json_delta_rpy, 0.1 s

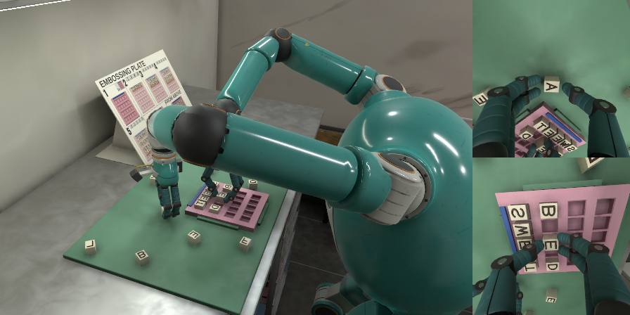R 427 57 48, -1 0 -100, -100 0 1, 19, tips 0 -19 145, 12 17 146, -12 17 146. L 541 158 40, 1 1 -100, 72 -70 0, 33, tips 0 26 145, 12 -24 146, -12 -24 147. Base. Camera 160 813 635, 25 -82 -51, -94 -33 6

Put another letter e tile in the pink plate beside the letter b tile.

{"right": {"grip": 0.04}}
